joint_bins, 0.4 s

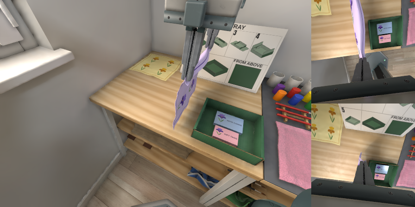R joints 124 44 -99 88 -66 105 -95, 599 -304 254, -1 0 -100, -63 -77 0, 2. L joints 140 -3 -102 91 -39 79 -136, 413 -150 255, -1 0 -100, -63 -78 0, 2. Torso joints 499. Base. Head -10 45. Camera 135 -16 447, 69 -12 -71, -17 -98 0

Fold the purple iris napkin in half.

128 128 128 128 128 128 128 10 128 128 128 128 128 128 128 0 128 128 128 128 128 128
